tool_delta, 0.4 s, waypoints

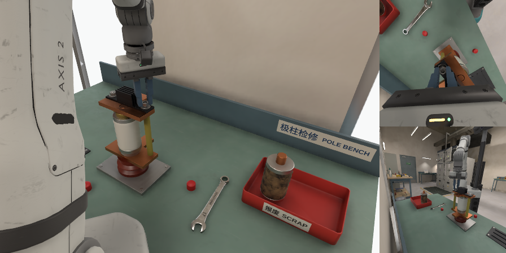R -118 329 607, 0 100 -1, -91 0 -41, 16. Base. Camera 594, 0 56 83, 100 0 0

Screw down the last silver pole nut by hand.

R500499500501500500515 B500500500
